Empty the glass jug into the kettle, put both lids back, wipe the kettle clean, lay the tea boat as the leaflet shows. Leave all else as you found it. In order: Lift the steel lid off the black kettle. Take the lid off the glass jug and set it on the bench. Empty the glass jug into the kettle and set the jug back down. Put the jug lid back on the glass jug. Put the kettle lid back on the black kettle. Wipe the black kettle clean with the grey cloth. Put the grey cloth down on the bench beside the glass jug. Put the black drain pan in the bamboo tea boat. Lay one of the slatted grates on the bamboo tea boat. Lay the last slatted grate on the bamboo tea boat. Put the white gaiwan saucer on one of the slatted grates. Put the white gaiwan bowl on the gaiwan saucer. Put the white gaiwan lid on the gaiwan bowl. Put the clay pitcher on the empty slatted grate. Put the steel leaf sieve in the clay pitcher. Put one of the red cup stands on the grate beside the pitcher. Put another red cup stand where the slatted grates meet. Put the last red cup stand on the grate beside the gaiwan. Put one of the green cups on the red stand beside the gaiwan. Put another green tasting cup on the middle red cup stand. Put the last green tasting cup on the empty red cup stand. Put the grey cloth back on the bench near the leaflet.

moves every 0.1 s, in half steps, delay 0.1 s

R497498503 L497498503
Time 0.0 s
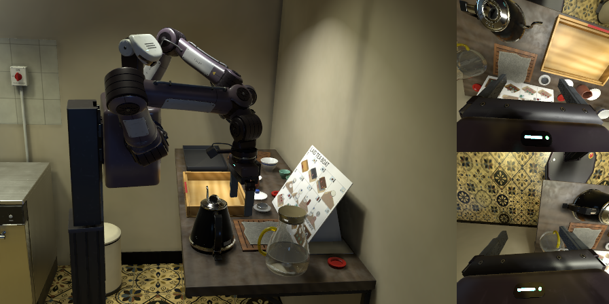C518 R514627523500600500469500595110e442548501 L518627633500600500469500595110e445532667

R496496501 L497496503
R497486500e504488499 L496488501e503490497
R498474501e504474499 L497476500e504478499
R497464503e506464501 L497464500e506466498
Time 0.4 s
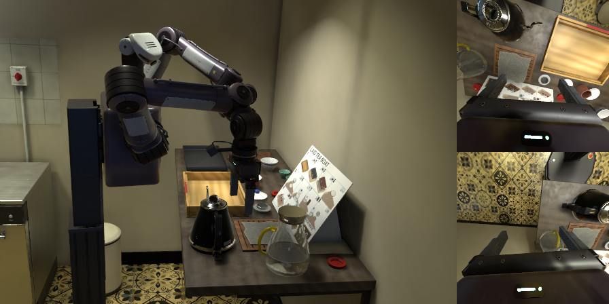C518 R514625523500600500469500595110e442547501 L518625633500600500469500595110e445531667

R496456501e503458500 L497456503e503460497
R496446501e503454503 L497446503e499456496
R497448503e503456503 L497450503e500458497
R497456503e506458501 L497456503e503462497
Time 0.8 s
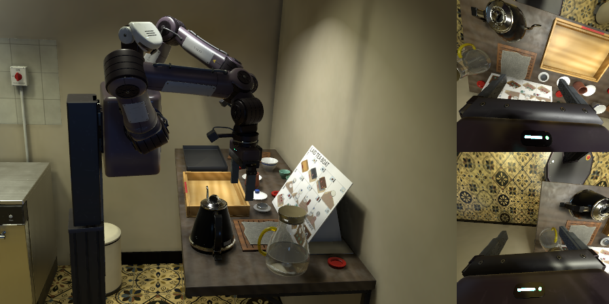C518 R514614523500600500469500595110e442538502 L518614633500600500469500595110e445522667

R498458501e506460501 L497460503e504462499
R498458501e506460501 L497458500e503462497
R497460503e504460499 L497460500e503462497
R496460501e504460499 L496460501e503462497
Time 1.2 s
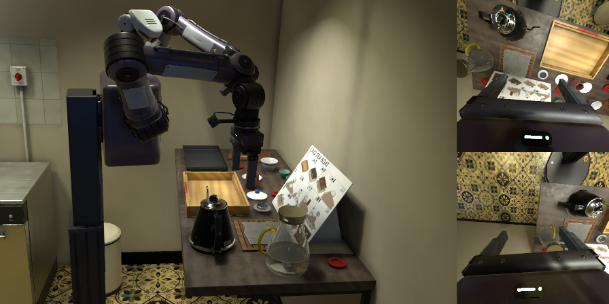C518 R514605523500600500469500595110e442529502 L518605633500600500469500595110e445513667

R496458501e503460500 L497458503e503462497
R497460503e504460499 L497460503e504462499
R497456503e506458501 L497458503e504462499
R497458503e506458501 L496458501e503462497
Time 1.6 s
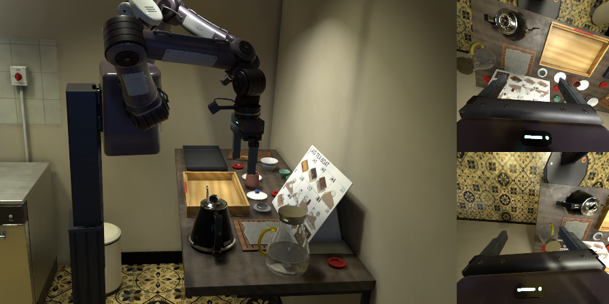C518 R514597523500600500469500595110e442520502 L518596633500600500469500595110e445504667

R497460503e504460499 L496460501e505462496
R496458501e504460499 L497460503e505462496
R496458501e503460500 L497460503e505462496
R496460501e506460501 L496460501e504462499
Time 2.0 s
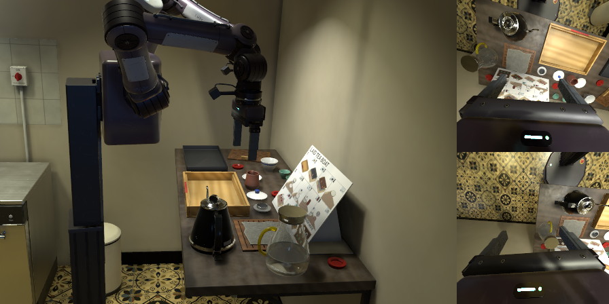C518 R514587523500600500469500595110e442511502 L518587633500600500469500595110e445495667

R496464501e506460498 L496464501e506462498
R497470503e507464497 L497472503e509466498
R497482503e507478497 L497484503e509480498
hold
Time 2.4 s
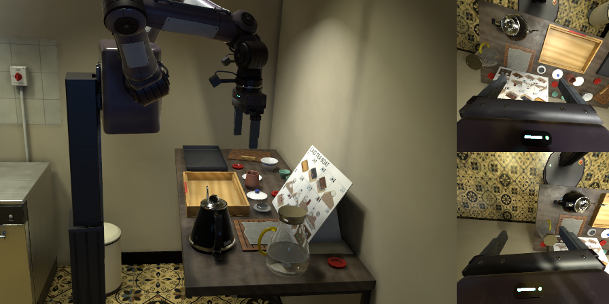C518 R514580524500600500469500595110e442503501 L518581633500600500469500595110e445487667

hold
hold
hold
hold
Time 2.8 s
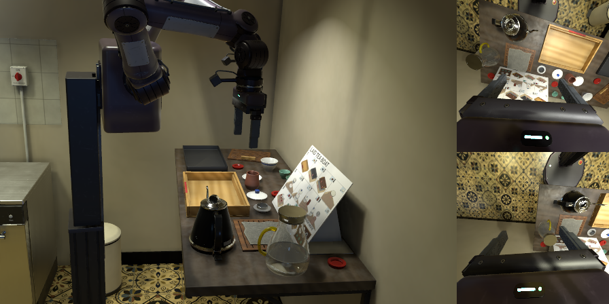C518 R514580523500600500469500595110e442502501 L518581633500600500469500595110e445486667

hold
L500502500499496498500
L505508496499486498500
R498498501 L511518494496474498500
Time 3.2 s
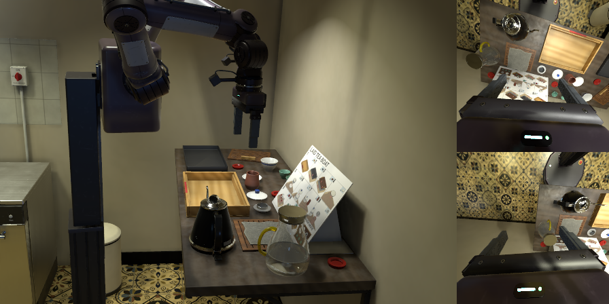C518 R514580523500600500469500595110e442502501 L518581632500600500466500594110e446486667

L515528493495464497500
L519536492495452497500
L522542490493442498500e550538521
L522548490492434499500e557546526
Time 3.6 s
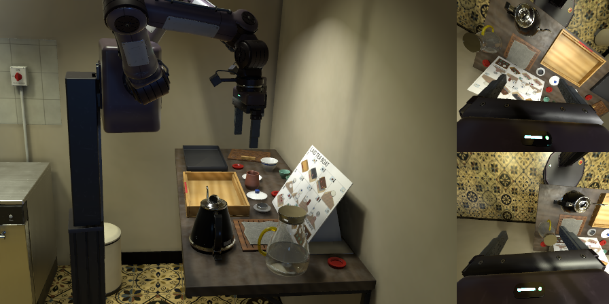C518 R514580523500600500469500595110e442502501 L523588630502600497439504579110e452490670

L522554492493426501500e556552525
L519560495493420501500e556558525
L516564497493416501500e554564526
L512564503495416504500e550568524
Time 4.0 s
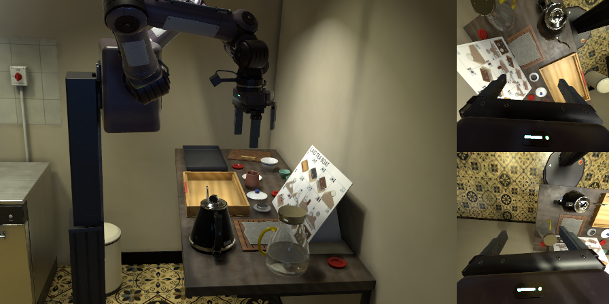C518 R514580523500600500469500595110e442502501 L528601628505600493405507532110e464501676

L508566509497414505500e546572522
L502566512499416506500e539572520
L497564515499420506500e535572518
L493560516502426506500e528568516
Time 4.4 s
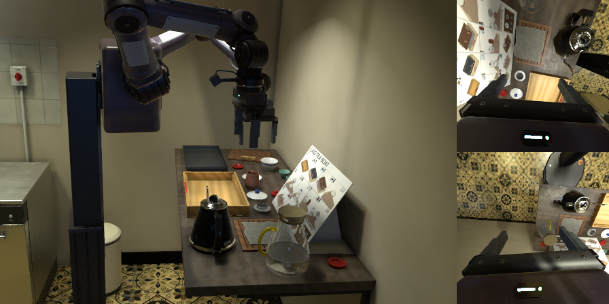C518 R514580523500600500469500595110e442502501 L530616630504600494405502468110e473516681

L487556518502434506500e525564508
L485548517504442505500e518556509
L487538516504452505500e514548504
L487530513504466505500e510536502
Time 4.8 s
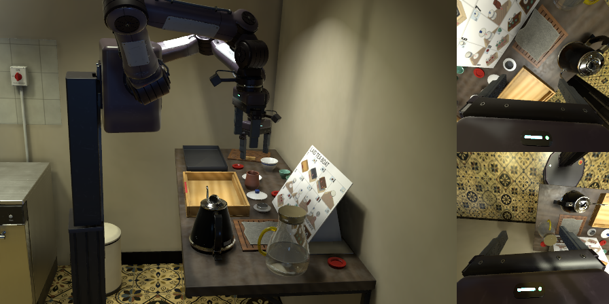C518 R514580524500600500469500595110e442502501 L528628634502600498432500427110e478530685

L489520509503478503500e507524497
L494508505501488502500e503512497
hold
L497498503
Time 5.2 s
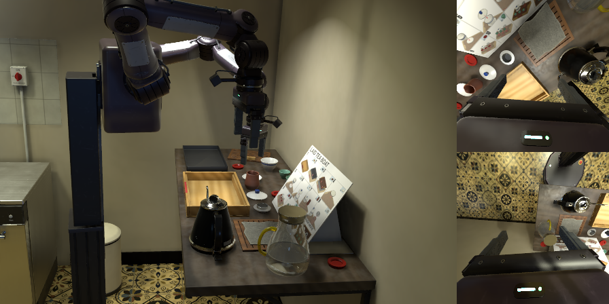C518 R514580523500600500469500595110e442502501 L527632635499600500443499418110e480536686

hold
hold
hold
hold
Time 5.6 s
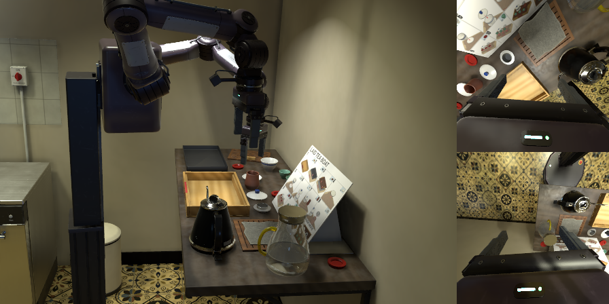C518 R514580523500600500469500595110e442502501 L527632635499600500443500418110e480536686

L494498502
L493496503
hold
hold
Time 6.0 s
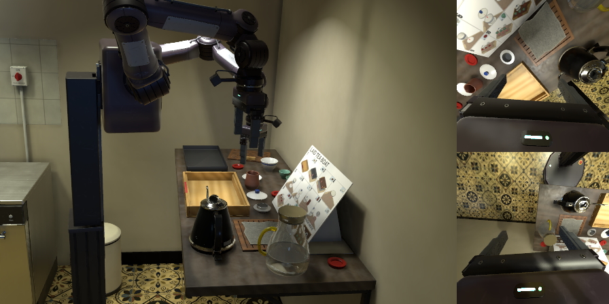C518 R514580523500600500469500595110e442502501 L527632635499600500443500418110e479535687

hold
hold
R498500501502498499500
R501500502506492498500
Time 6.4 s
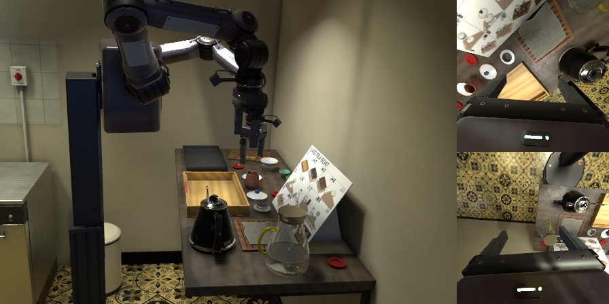C518 R514580523500600501469499595110e442502501 L527632635499600500443500418110e479535687

R503502503510484497500e505518483
R507504505513478494500
R512506506518472491500e505538471
R518508509521466488500e507550464
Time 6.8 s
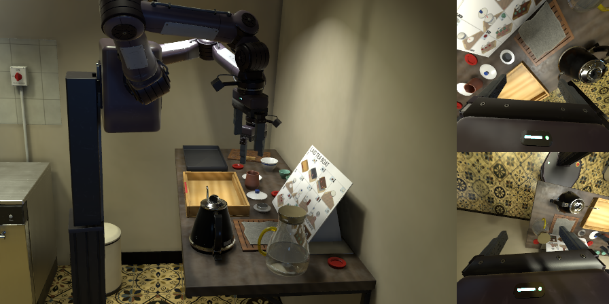C518 R516581524503600509456493589110e441506498 L527632635499600500443500418110e479535687

R521510514522460485500e511554466
R525512518523454481500e512558467
R528514526525448477500e521566468
R532514531526444474500e527570470
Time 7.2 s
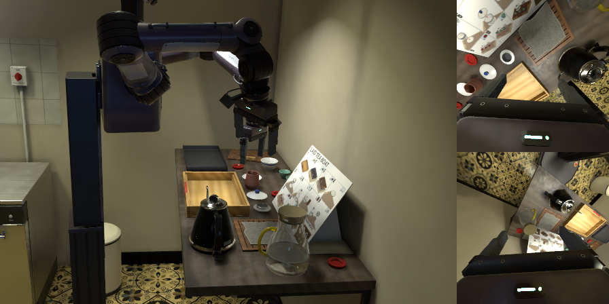C518 R522584527509595529428486568110e442518491 L527632635499600500443500418110e479535687

R534512536523442471500e536570474
R535512544522440467500e541568480
R537510550520438464500e544566485
R538506554517438461500e553564493
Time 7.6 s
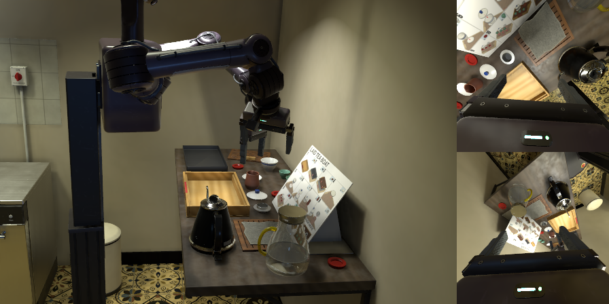C518 R531587535511586550404497527110e448533485 L527632635499600500443500418110e479535687

R536502558514440460500e557558498
R535500559511444460500e557546503
R532498559510446461500e556534506
R527494556508450463500e554528510
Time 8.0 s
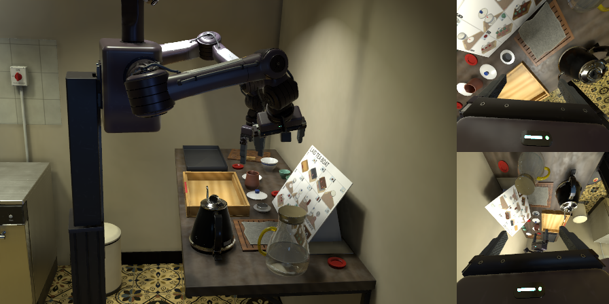C518 R540588547510577564405526484110e459545484 L527632635499600500443500418110e479535687

R523492551508456465500e548522512
R519492546506464469500e543518512
R513492538503470475500
R508492529502476480500
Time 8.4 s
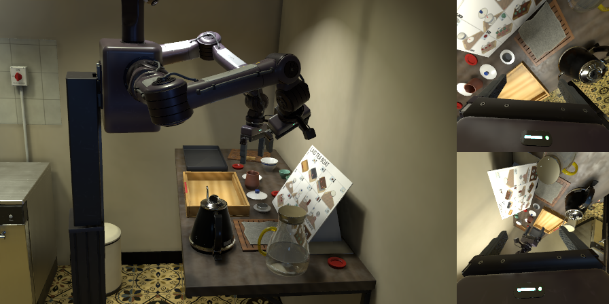C518 R545587558506571570424549457110e468549486 L527632635499600500443500418110e479535687

R505494522502484486500
R500496513501492492500
hold
R496498501
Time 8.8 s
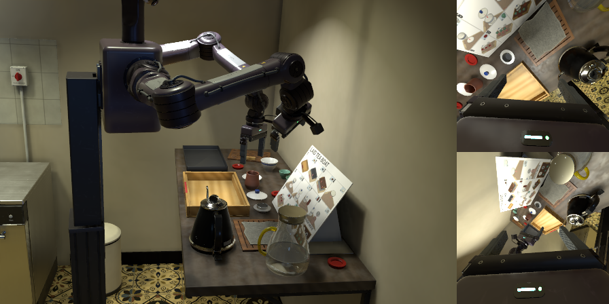C518 R547586562505570571433556450110e473551488 L527632635499600500443500418110e479535687

hold
hold
hold
hold
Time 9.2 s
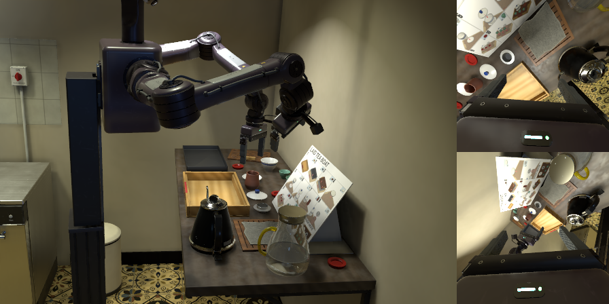C518 R547586562506570571433556450110e472551488 L527631635499600500443500418110e479535687

R494498502
R493498503
hold
hold
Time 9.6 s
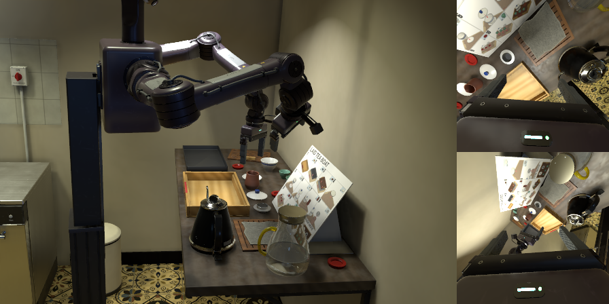C518 R547586562505570571433556450110e472551488 L527632635499600500443500418110e479535687

hold
R497498503
R499502508500496497500
R503512516501490494500
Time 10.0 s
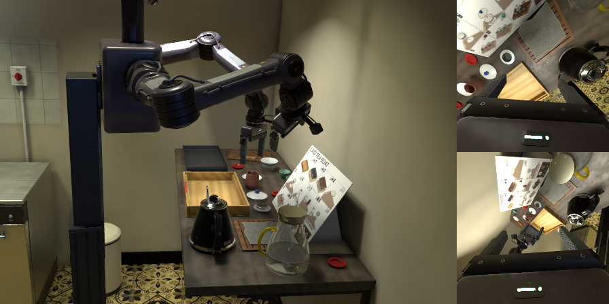C518 R547586562505570571434556450110e472551488 L527632635499600500443500418110e479535687

R504524525501482492500
R509534534501476489500
R512542544500470484500e551516526
R514552553498464481500e559510535
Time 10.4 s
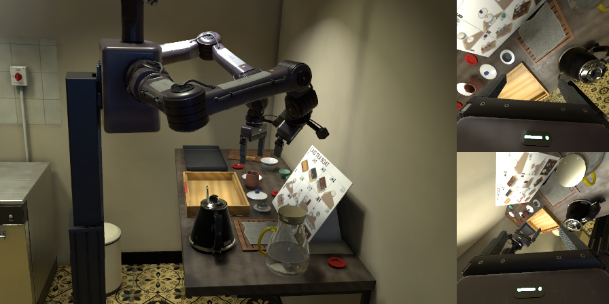C518 R549593568499569572446560441110e478553490 L527631635499600500443500418110e479535687

R514558558497458477500e565510543
R512566562497452474500e570512552
R507572563495448471500e569506557
R506574562492444468500e573498565
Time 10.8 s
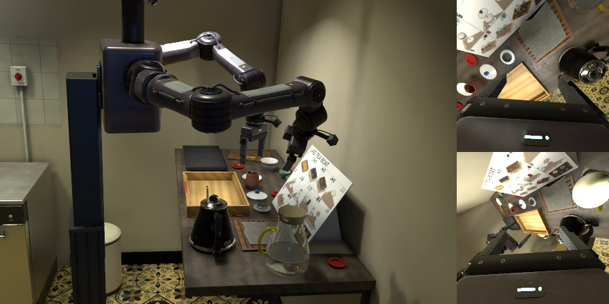C518 R553607581487572568480566427110e491555499 L527632635499600500443500418110e479535687

R508576558488438466500e571492579
R510574548486436463500e568486581
R514566537484434461500e558480585
R519558523482432461500e550470588
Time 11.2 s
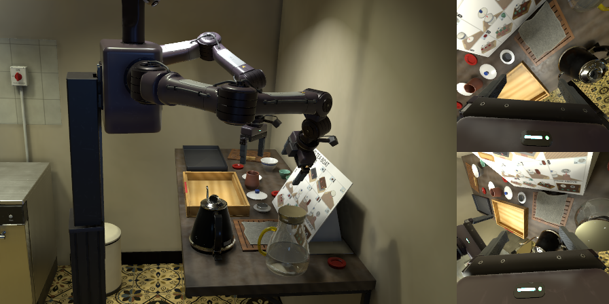C518 R556624592479582553533557425110e506554514 L527631636499600500443500418110e479535687

R527550512480432462500e544474590
R535534502478434463500e536470586
R541522493475438466500e528468586
R545508489475442469500e521470583
